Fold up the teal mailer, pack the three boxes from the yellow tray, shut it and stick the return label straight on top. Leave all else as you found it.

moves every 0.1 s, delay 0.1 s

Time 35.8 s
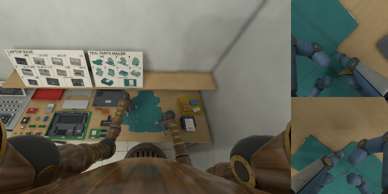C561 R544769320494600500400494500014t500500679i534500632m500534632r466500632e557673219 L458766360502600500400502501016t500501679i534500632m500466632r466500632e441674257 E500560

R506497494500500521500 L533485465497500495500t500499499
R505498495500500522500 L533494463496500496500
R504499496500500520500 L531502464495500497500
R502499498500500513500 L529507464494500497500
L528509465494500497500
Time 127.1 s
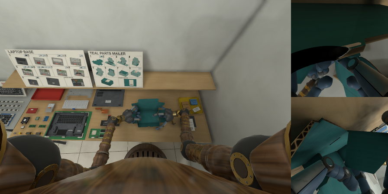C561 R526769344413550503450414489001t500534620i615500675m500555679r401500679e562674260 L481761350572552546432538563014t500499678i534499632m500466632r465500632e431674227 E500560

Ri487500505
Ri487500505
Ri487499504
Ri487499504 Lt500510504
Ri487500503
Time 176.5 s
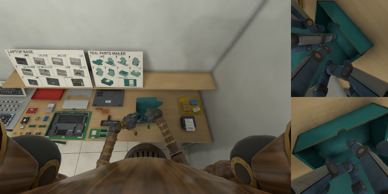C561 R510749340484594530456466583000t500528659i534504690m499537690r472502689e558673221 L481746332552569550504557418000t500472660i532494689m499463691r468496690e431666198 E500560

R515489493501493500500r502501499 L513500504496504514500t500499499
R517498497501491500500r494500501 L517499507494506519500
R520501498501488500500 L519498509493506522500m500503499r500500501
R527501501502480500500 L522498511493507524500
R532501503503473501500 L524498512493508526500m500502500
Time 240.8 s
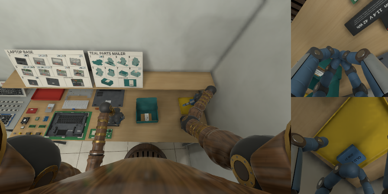C561 R633760372501600501494499600107t500453679i641500662m500579679r526500614e567663294 L440741326514599504401514496000t500511678i515502678m501492677r486502678e427673219 E500560

R500499499
hold
hold
hold
hold
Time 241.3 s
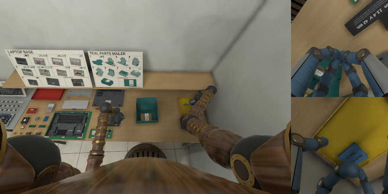C561 R633760373502600501494499600107t500453679i641500662m500579679r526500614e567663294 L440741327514599504401514496000t500511678i515502678m501492677r486502678e428673220 E500560

R499499500
hold
R499499499
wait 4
Rm500507500
Rm500504500
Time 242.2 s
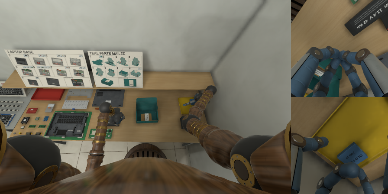C561 R633760373502600501494499600110t500453679i641500662m500582679r526500614e567663294 L440741327514599504401514496000t500511678i515502678m501492677r486502678e427673220 E500560

Rm500504500
Rm500503501
hold
hold
Rm500503500
Rm500503500
Rm500503500
Rm500503500
hold
Rm500503500
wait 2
Rm500502500
hold
Rm500502500
R499498498m500502500
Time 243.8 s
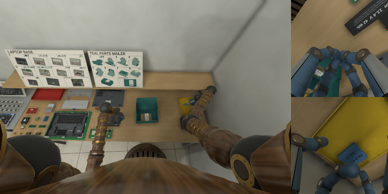C561 R633760373502600502494499600121t500453679i641500662m500593680r526500614e567663294 L440741327514599504401514496000t500511678i515502678m501492677r486502678e428673220 E500560

hold
R500499499m500502500
Rm500502500
hold
R499499499m500502500
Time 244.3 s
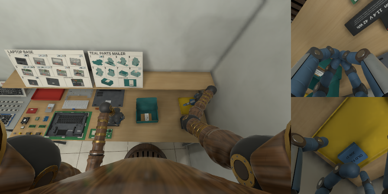C561 R633760373502600502494499600126t500453679i641500662m500598680r526500614e567663294 L440741327514599504401514496000t500511678i515502678m501492677r486502678e428673220 E500560

Rm500502500
Rm500502500
Rm500502500
Rm500502500
Rm500502500
Rm500502500
Rm500502500
Rm500502500
Rm500502500
Rm500502500
Rm500502500
Rm500503500
R500500499m500503500
R500506499m500503499
R500513499500499500500m500504499
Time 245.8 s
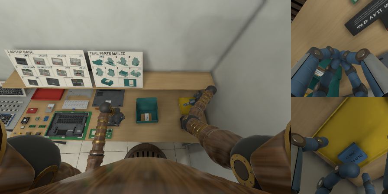C561 R633760373502600502494499600134t500453679i641500662m500607680r526500614e567663295 L440741327514599504401514496000t500511678i515502678m501492677r486502678e428673220 E500560

R499515499
R499513500
R499507500500500500500
hold
hold
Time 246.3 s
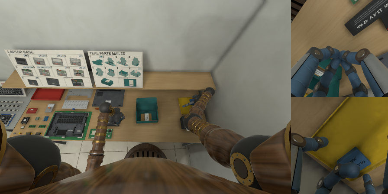C561 R633767373501600501493499600138t500453679i641500662m500610679r526500614e569661296 L440741327514599504401514496000t500511678i515502678m501492677r486502678e427673219 E500560

hold
hold
R500499499
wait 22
R499500499
R499505499
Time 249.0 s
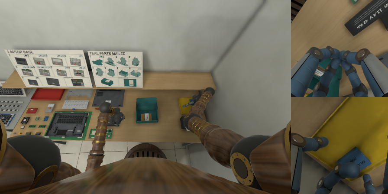C561 R633767373502600501493499600138t500453679i641500662m500610679r526500614e569661296 L440741327514599504401514496000t500511678i515502678m501492677r486502678e427673219 E500560

R500510499
R500510499
R499507499
hold
hold
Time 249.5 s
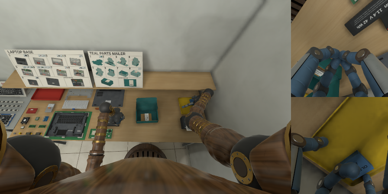C561 R633772373501600501493499600138t500453679i641500662m500610679r526500614e571660298 L440741327514599504401514496000t500511678i515502678m501492677r486502678e427673219 E500560

hold
R500499499
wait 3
Rm500501499
Rm500490503
hold
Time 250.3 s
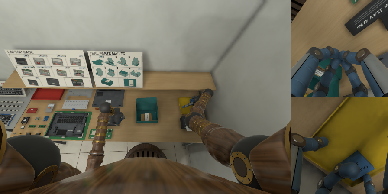C561 R633772373502600501493499600134t500453679i641500662m500606680r526500614e571660298 L440741327514599504401514496000t500511678i515502678m501492677r486502678e427673219 E500560

Rm500490503
Rm500490503
Rm500490502
Rm500490502
Rm500490502
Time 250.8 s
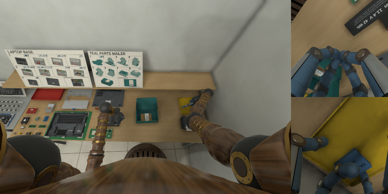C561 R633772373502600501493499600121t500453679i641500662m500593683r526500614e571660298 L440741327514599504401514496000t500511678i515502678m501492677r486502678e427673219 E500560

Rm500490501
Rm500490501
Rm500490501
Rm500490501
Rm500490501
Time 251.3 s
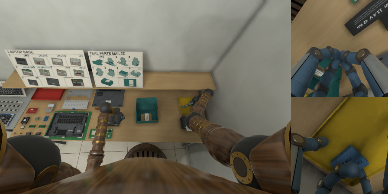C561 R633772373502600501493499600108t500453679i641500662m500580685r526500614e571660298 L440741327514599504401514496000t500511678i515502678m501492677r486502678e428673220 E500560

Rm500490500
Rm500496499
Rm500490500
Rm500490500
Rm500490500
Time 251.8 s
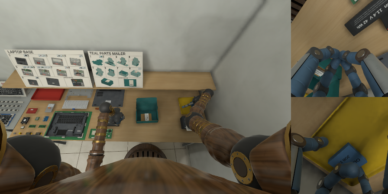C561 R633771373502600502493498600100t500453679i641500662m500572684r526500614e571661297 L440741327514599504401514496000t500511678i515502678m501492677r486502678e428673220 E500560

hold
hold
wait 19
R499500498500500500500
R499500498501500500500
Rm500496500
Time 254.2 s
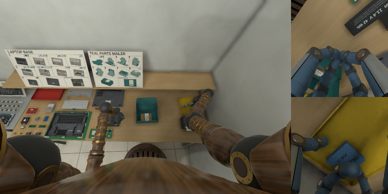C561 R633772373501600503493497600095t500453679i641500662m500567684r526500614e570661297 L440741327514599504401514496000t500511678i515502678m501492677r486502678e428673219 E500560

Rm500495500
R500499499m500494499
Rm500494499
Rm500494499
Rm500495500
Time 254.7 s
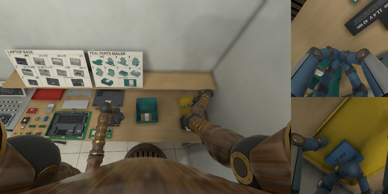C561 R633772373501600503493497600090t500453679i641500662m500562683r526500614e570661297 L440741327514599504401514496000t500511678i515502678m501492677r486502678e427673220 E500560

Rm500494499
Rm500490498
hold
Rm500494499
hold
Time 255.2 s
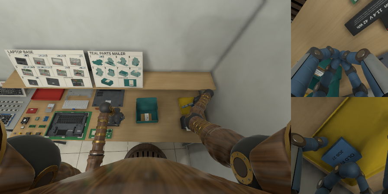C561 R633772373501600503493498600079t500453679i641500662m500551682r526500614e570661297 L440741327514599504401514496000t500511678i515502678m501492677r486502678e427673219 E500560

hold
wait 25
Rt500503500m500497498
Rt500507501m500491498
Rt500507501m500491498
Rt500507500m500493499
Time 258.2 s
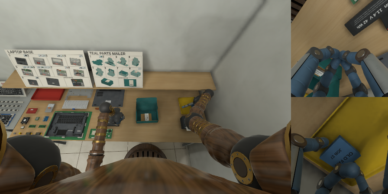C561 R633772373501600503493498600067t500458680i641500662m500545680r526500614e570661297 L440741327514599504401514496000t500511678i515502678m501492677r486502678e427673219 E500560

Rt500508499m500492498
Rt500511497m500491497
Rt500512496
Rt500514495
Rt500514494m500491497
Rt500514494m500491497
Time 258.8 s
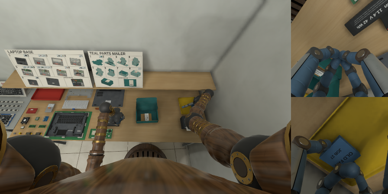C561 R633772373501600503493498600065t500463679i641500662m500548680r526500614e570661297 L440741327514599504401514496000t500511678i515502678m501492677r486502678e427673220 E500560

hold
hold
hold
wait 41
R499498499
R500492498
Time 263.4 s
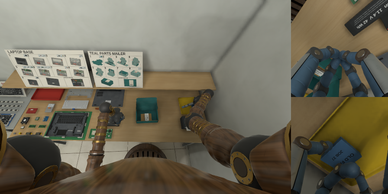C561 R633771373501600503493497600065t500466678i641500662m500551681r526500614e570661297 L440741327514599504401514496000t500511678i515502678m501492677r486502678e427673220 E500560

R500485497
R499480497
R497478496
R489478494500499500500
R478480491500498499500
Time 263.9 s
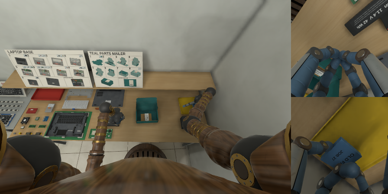C561 R631761371502600503492497600065t500466677i641500662m500551681r526500614e566665291 L440741327514599504401514496000t500511678i515502678m501492677r486502678e427673219 E500560

R467481489500498499500
R458483488500497499500e482514468
R449487489500494500500
R443490491500491501500
R441491490499488501500
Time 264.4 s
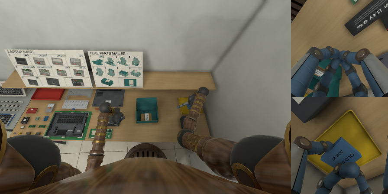C561 R604752365504600504481497598065t500466677i641500662m500551681r526500614e558672270 L441740327514599504401514496000t500511678i515502678m501492677r486502678e428673220 E500560

R442493486499485501500
R449494480500481501500
R457494473500478501500
R462493470500474501500
R463494469500471501500
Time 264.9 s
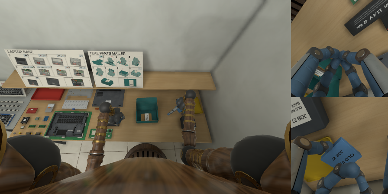C561 R581749355503600505448497585065t500466677i641500662m500551681r526500614e563675248 L441740327514599504401514496000t500511678i515502678m501492677r486502678e428673220 E500560

R463496469500470501500
R462498469500468500500
R460499468500466500500e523496471
R458500469501466500500
R456501471502468500500
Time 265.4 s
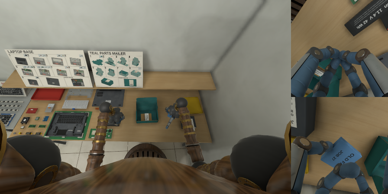C561 R556747336501600508406498533065t500466677i641500662m500551681r526500614e575673230 L441740327514599504401514496000t500511678i515502678m501492677r486502678e428673220 E500560

R454501474502471500500
R451499479502476501500
R448498485502482501500
R446498494502488501500
R448498500501492501500
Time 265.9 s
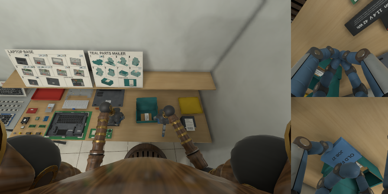C561 R528747329497599512400498497065t500466677i641500662m500551681r526500614e579672228 L440740327514599504401514496000t500511678i515502678m501492677r486502678e428673221 E500560

R453498506
R457499511
R463500513500500500500
R469501514
R477503517
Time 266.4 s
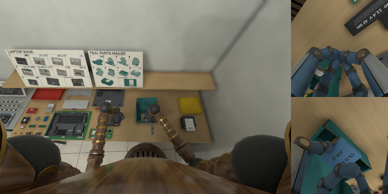C561 R509747335498599512400498495065t500466677i641500662m500551681r526500614e567675239 L441740327514599504401514496000t500511678i515502678m501492677r486502678e428673220 E500560

R484504518
R491507516
R496511513
R499516508500500501500
R500521503498500500500
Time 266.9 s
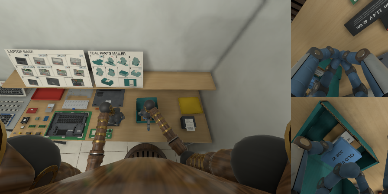C561 R503753343497599511400497495065t500466677i641500662m500551681r526500614e560675246 L441740327514599504401514496000t500511678i515502678m501492677r486502678e428673220 E500560

R501523501497500500500
R501521500497500500500
R500515500498500500500
R500509500498500500500
R501505499
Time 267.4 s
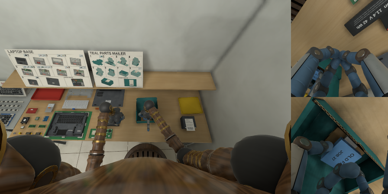C561 R503764344498600505400498495065t500466677i641500662m500551681r526500614e556675251 L441740327514599504401514496000t500511678i515502678m501492677r486502678e428673220 E500560

R501502499499500501500
R500500499
R500500499500500500500
hold
R501499499
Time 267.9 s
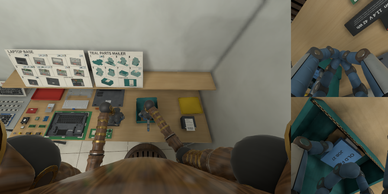C561 R503765344497600504400497495065t500466677i641500662m500551681r526500614e555675251 L441740327514599504401514496000t500511678i515502678m501492677r486502678e428673220 E500560

hold
hold
hold
R502500499
hold
hold
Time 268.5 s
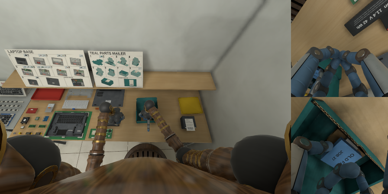C561 R504765344497600504400497495065t500466677i641500662m500551681r526500614e555675251 L441740327514599504401514496000t500511678i515502678m501492677r486502678e428673220 E500560

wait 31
Rt500493500m500506500
Rt500495498
Rt500495498m500506500
Rt500494500m500506500
Rt500494502m500504499
Rt500496503
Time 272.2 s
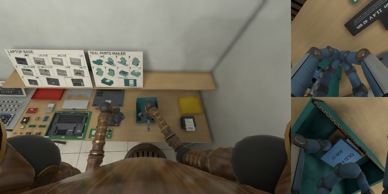C561 R504765344497600504400497495081t500458677i641500662m500559681r526500614e555675251 L441740327514599504401514496000t500511678i515502678m501492677r486502678e428673220 E500560

Rt500498502m500501499
hold
Rm500500499
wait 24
R500498499 L500498499
R500493499e499493501 L500493499e501493501
R501485499e499484501 L501485499e501484501
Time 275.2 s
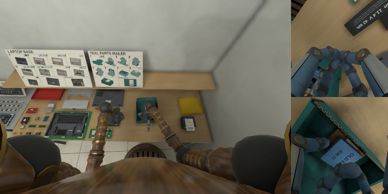C561 R504764343497600504400497495084t500456679i641500662m500559679r526500614e555674251 L441740327514599504401514496000t500511678i515502678m501492677r486502678e428672220 E500560

R501478500e499479501 L501478499e500479501
R501475499e500479501 L501475498e500479501
R500475499e500480501 L501475499e500480501
R500479499e499480501 L501480499e501480501
R501487500e498481502 L500487499e501481501
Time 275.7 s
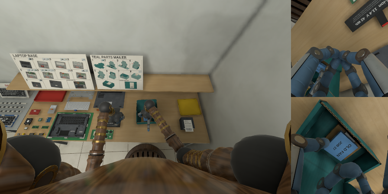C561 R504763344497600504400497495084t500456679i641500662m500559679r526500614e556674251 L441739327514599504401514496000t500511678i515502678m501492677r486502678e428671220 E500560

R501495500
hold
hold
L501498499
hold
